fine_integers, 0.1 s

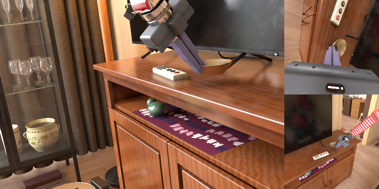R 115 -656 855, 9 -60 -79, 10 -79 61, 3. Camera -525 -195 1003, 88 -41 -25, -45 -89 -11
11537,-65643,85456,24833,1652,627,297

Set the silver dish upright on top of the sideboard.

11497,-65864,85451,24827,1700,624,40
